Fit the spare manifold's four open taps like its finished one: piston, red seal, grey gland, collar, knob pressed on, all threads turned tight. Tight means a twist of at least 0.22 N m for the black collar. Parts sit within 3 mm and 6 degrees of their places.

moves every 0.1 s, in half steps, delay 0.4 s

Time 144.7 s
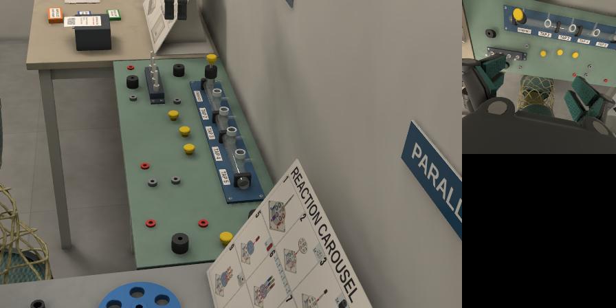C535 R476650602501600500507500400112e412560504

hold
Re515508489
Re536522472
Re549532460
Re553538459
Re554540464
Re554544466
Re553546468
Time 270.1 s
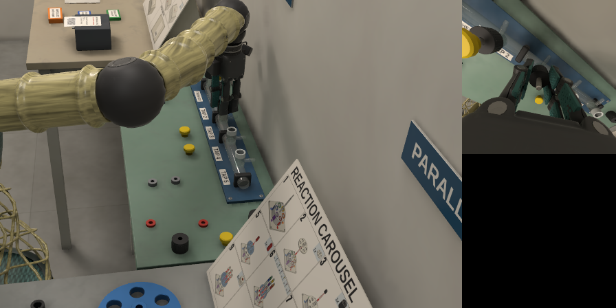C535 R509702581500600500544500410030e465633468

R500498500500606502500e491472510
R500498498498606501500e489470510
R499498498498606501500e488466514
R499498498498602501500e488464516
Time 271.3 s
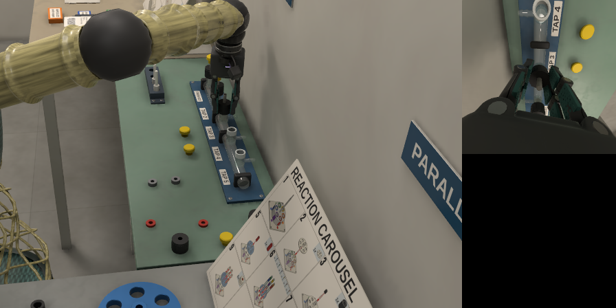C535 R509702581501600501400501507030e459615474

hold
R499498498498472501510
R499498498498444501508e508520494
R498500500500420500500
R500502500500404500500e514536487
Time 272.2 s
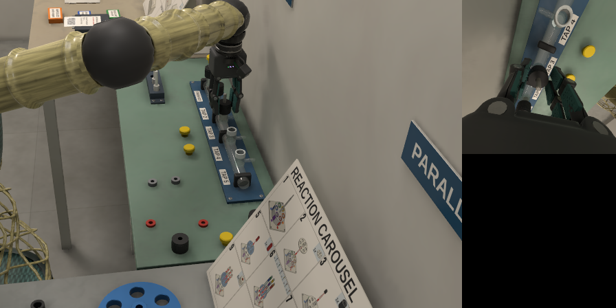C535 R509702580500600501407500462039e461618473

R500500500500396498500e510530492
R500500500500396500500e510530494
R500500500500396500500e508528494
R500500502500394500500
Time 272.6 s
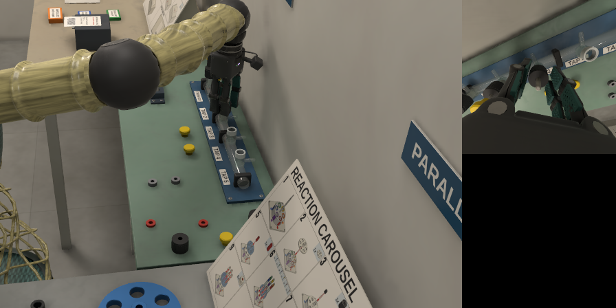C535 R509702580500600501463501407039e463626470

R498500501500394500500e507524498
R498500501500396498500e507528496
R500500500502396499500e506526493
R500500500502398500500e505520497
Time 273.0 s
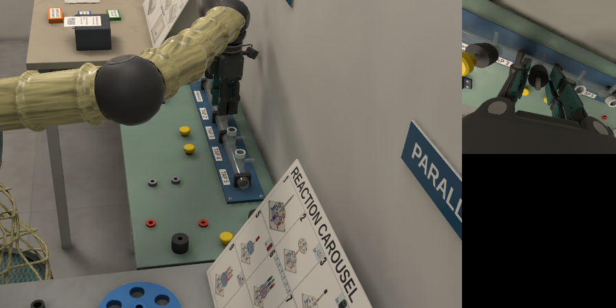C535 R509702580500600500540501408039e465633468

R500500500500400500500e506524499
R500500500500400498500
R500500500500402498500e504518499
R498500500500416500500
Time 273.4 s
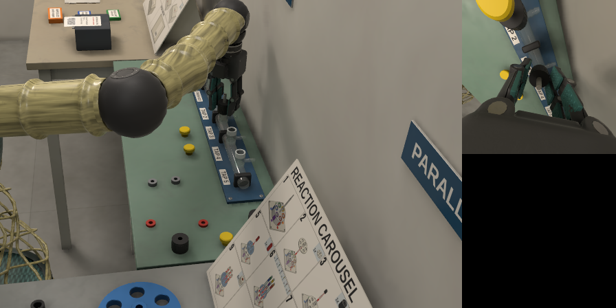C535 R509702580500600501593500464039e467638467

R500500502500440500484e504514501
R501498502500490500500
R500500500500540500500e500496502
R498500500500576500500
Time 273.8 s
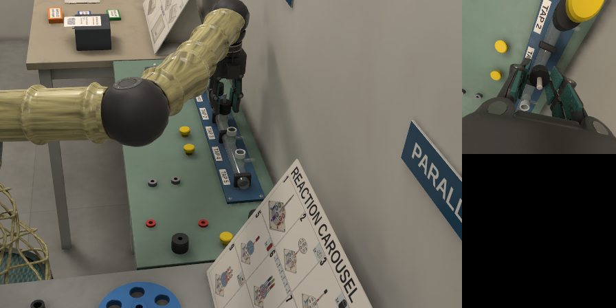C535 R509702580500600501596500529039e467642467

R498500500500594502500e496482501
R498500500498600501492e497484503
R498500500498602501500
R498500500500602502500e495476505
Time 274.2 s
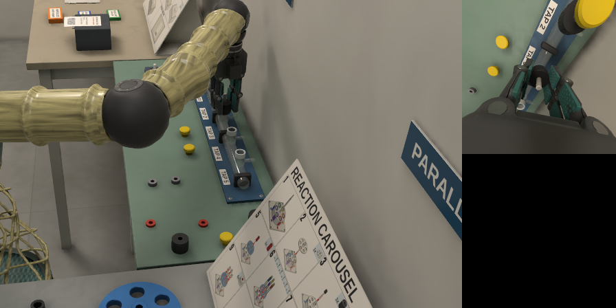C535 R509702581500600501595500533030e468643467

R498500500500602502500e495482503
R498500500500604502500e496480507
R498500500499606504500e494476507
R498500500499606504500e494476507
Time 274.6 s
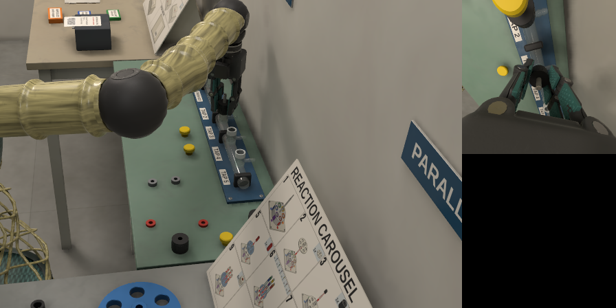C535 R509702581501600501591500459030e467638467

R498500500500606502500e494476507
R498500500500598502500
R498500500500582502500e494480507
R498500500500568502500
